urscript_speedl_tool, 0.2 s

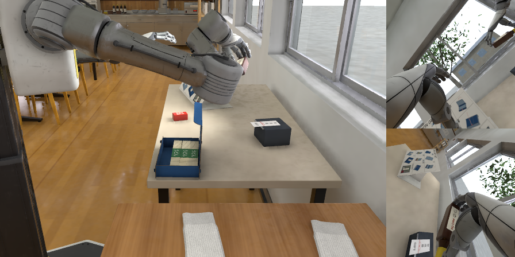R 175 264 1239, 45 89 9, 30 -25 92, 104, tips 7 -23 127, 26 125 127, 7 126 127, -11 121 127. L -132 271 1585, 74 64 20, -66 75 3, 104, tips 8 17 129, 24 -120 130, 7 -120 131, -11 -121 127. Base. Camera 573, 0 39 92, 100 0 0

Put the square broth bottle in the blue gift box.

speedl(in_tool([0.273, -0.003, -0.082, 0.11, 0.24, -0.25]), a=5) # right
rq_move(0) # right
set_thumb([0.000, 0.000, 0.000]) # right
set_index([0.000, 0.000, 0.000]) # right
set_middle([0.000, 0.000, 0.000]) # right
set_ring([0.000, 0.000, 0.000]) # right
speedl(in_tool([0.000, 0.000, 0.000, 0.00, 0.00, 0.00]), a=5) # left
rq_move(0) # left
set_thumb([0.000, 0.000, 0.000]) # left
set_index([0.000, 0.000, 0.000]) # left
set_middle([0.000, 0.000, 0.000]) # left
set_ring([0.000, 0.000, 0.000]) # left
set_base([0.000, 0.000, 0.00])
